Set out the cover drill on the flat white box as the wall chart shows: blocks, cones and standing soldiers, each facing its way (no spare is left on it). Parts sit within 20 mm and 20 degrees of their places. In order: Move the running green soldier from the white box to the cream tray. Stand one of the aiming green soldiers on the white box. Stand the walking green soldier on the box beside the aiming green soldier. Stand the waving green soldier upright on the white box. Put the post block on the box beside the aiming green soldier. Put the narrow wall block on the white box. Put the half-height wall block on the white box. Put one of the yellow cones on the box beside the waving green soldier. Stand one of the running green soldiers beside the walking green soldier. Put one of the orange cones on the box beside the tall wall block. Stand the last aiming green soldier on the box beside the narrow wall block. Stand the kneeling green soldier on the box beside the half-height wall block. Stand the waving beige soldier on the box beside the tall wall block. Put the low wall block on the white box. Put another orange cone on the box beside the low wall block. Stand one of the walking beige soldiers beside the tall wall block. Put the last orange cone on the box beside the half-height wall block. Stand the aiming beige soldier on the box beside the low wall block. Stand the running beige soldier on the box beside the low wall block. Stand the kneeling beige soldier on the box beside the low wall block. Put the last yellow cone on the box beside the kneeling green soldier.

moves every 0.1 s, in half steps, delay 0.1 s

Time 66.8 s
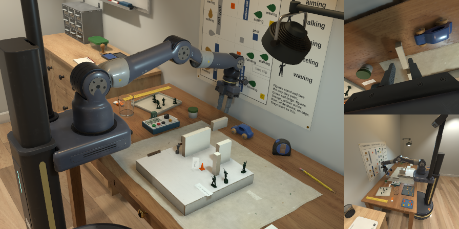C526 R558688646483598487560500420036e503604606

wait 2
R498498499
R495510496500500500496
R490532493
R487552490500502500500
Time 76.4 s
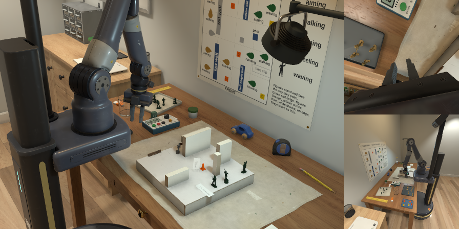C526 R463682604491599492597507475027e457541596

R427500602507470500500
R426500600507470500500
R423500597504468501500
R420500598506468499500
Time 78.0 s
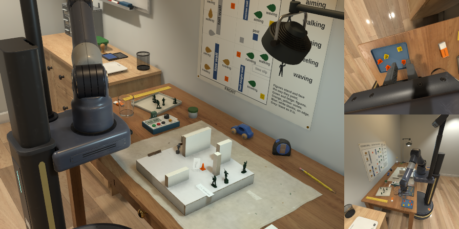C526 R392687685500600499576500564024e408568628

R498522503
hold
R501500498
hold
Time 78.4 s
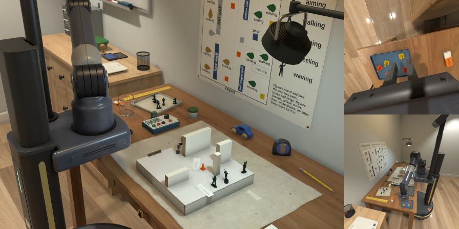C526 R390692687500600500575500567024e407573630

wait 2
R502498497
R504498498
hold
R501498498
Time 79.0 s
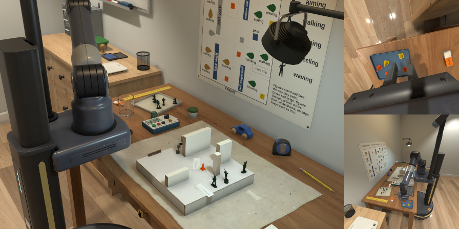C526 R390692687500600500575500566024e407573630

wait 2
R500518497500500500497
R498538496500500500496
R499550494
R501550496500500500497
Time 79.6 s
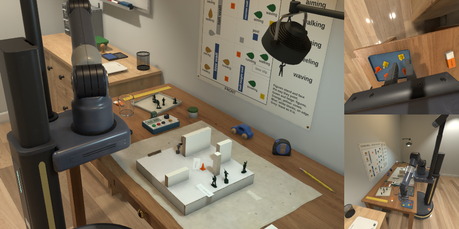C526 R390696687500600500575500566020e407576632

R501540498
R501526498
R501510498
R500502497
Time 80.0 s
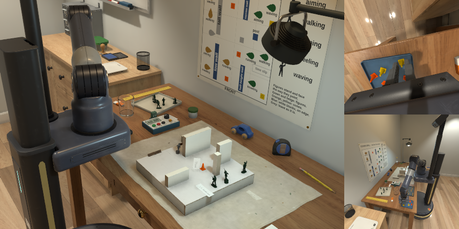C526 R390705686500600500575500566017e406582635

hold
R501498498500500500497
R501498498500500500496
hold
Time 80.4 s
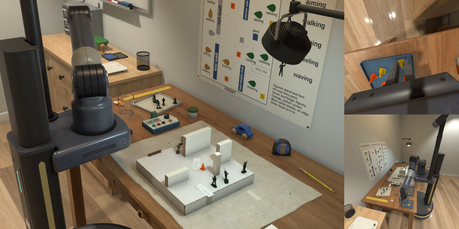C526 R390706686500600500575500566014e406582635

R501498498500500500497
hold
R501498498500500500497
hold
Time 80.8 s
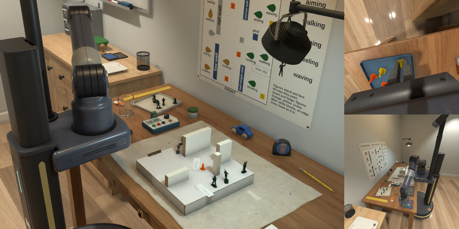C526 R390706686500600499575500566010e406582635

hold
R500490500
R500472500
R501450498
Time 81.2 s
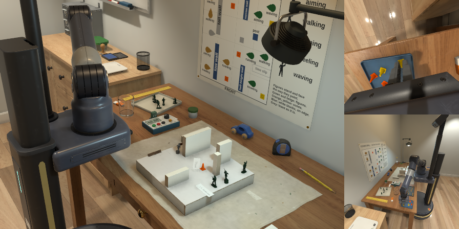C526 R390705686500600499575500566009e406582635

R501430498
R501430498
R500446500
R500468500
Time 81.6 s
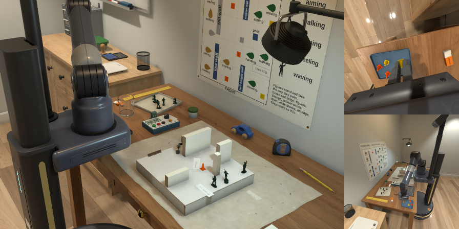C526 R390691686500600500575500566009e407573630

R500486497
R500496497
hold
hold
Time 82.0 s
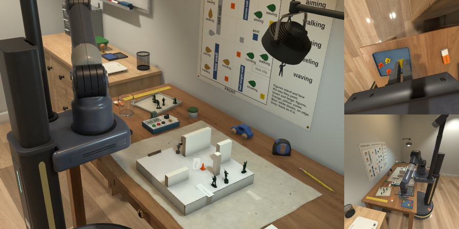C526 R390688686500600499575500566009e407570629

R501476498
R505450496502502501500
R515428486502504501500
R527420473500508500500
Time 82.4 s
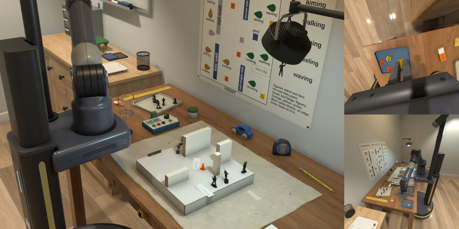C526 R391681686500600500575500566009e408567627

R549430454500514500500
R569452434498520499500
R583476422498524499500
R590492415500526500500
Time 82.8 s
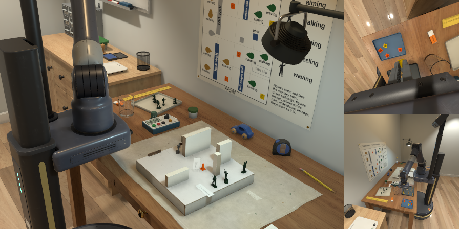C526 R402668675500600500583500556009e415553617

R596498411500526500500
R592498414498526499500
R592498414498526499500
R592498414500526500500
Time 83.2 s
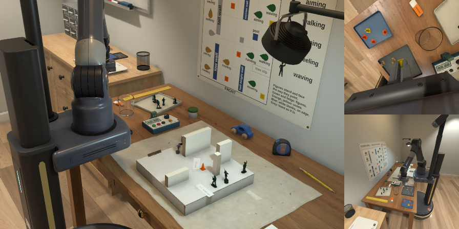C526 R423668656500600500592500539009e425543607

R593498412500528500500
R593498412498526499500
R594498413498526499500
R593498415498526499500
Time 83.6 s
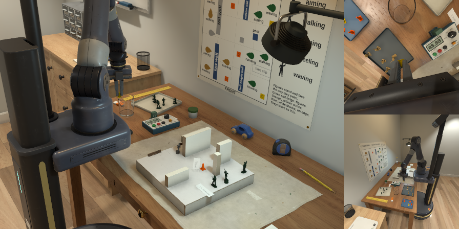C526 R443668637499600500598501519009e435537597

R592498414501526498500
R592500414501526498500
R594500413498528499500
R593498415498526499500
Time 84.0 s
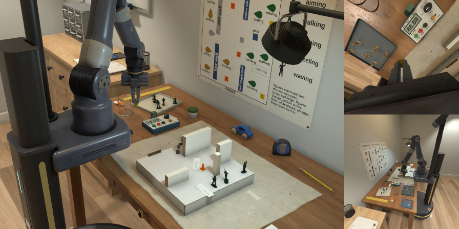C526 R463668619499600501600501499009e445534587

R594498413498526499500
R593500415498526499500
R596500414498526499500
R596500414498526499500
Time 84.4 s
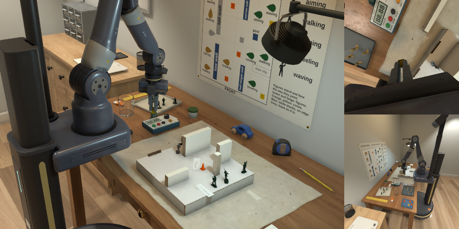C526 R483668600499600501598501479009e455533578

R596500414498526499500
R593500415497526498500
R593500415497526498500
R596500414498528499500
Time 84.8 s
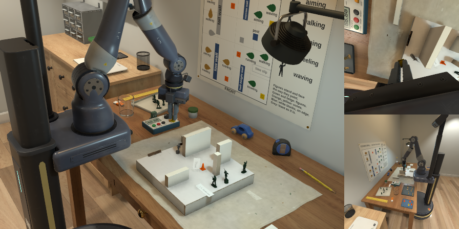C526 R504668582499600500592501460009e465535569

R597500413498528499500
R596500414498526499500
R596500414498526499500
R596500414498526499500
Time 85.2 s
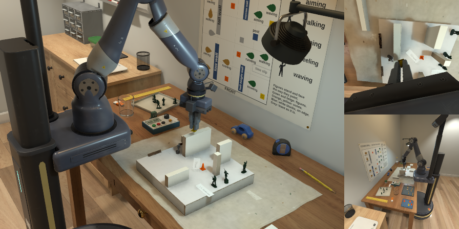C526 R524668563499600501582501442009e476539559

R596500414498526499500
R596502414498526499500
R592508416498526499500
R584518423498524499500
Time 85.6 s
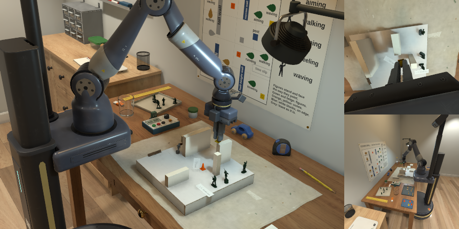C526 R545668544499600500568501427009e487546550

R569540437498520499500
R551560455498514499500
R529572474500508497500
R514574488500504497500
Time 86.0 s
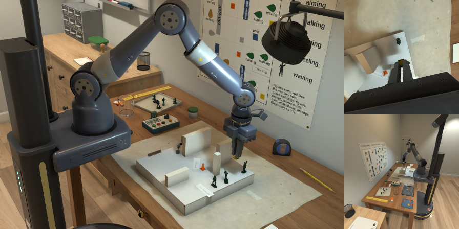C526 R557676533499600500559501419009e498559542

R504568495
R500558500
R499540502
R499524502500500500500
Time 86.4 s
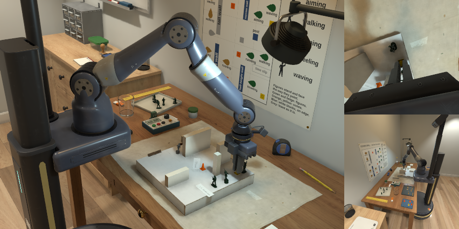C526 R559692531500600500557500418009e505569540

R497510500
R497502500500500500508
hold
hold
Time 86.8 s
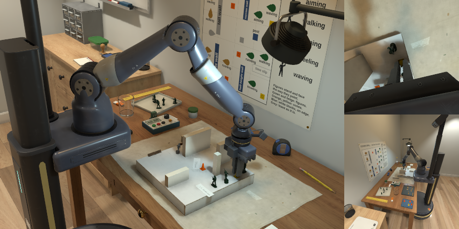C526 R559694531500600500557500418014e507571540

hold
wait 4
R496498502
hold
hold
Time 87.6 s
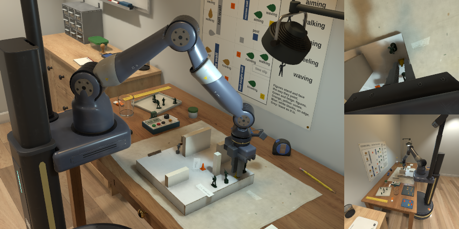C526 R559694531500600500557500418017e507571540

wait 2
R497496500
R498478499
R499454502
R496432505
R494418515500502500500
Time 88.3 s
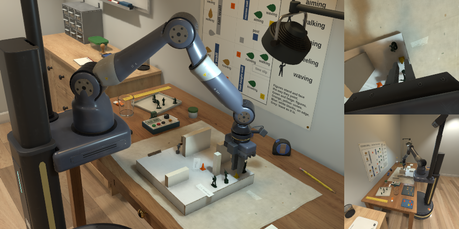C526 R559691531500600500557500418017e504567541

R484418538500504500500
R472432564500508500500
R463454587500510500500
R457478602500512500503
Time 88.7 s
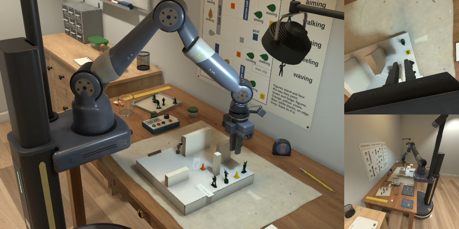C526 R556673540500600500554500416017e496555546

R455494608500514500500
R454498613500514500500
R453498614500512500500
R454498613502512501500
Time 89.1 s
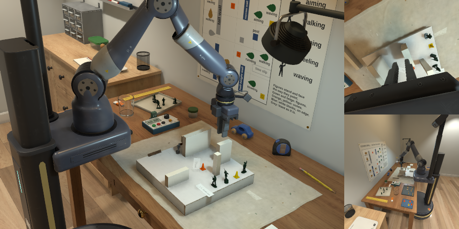C526 R547670560500600499547499412020e490549559

R453500610502514501500
R455500611501514498500
R454498613501512498500
R454498613502512501503
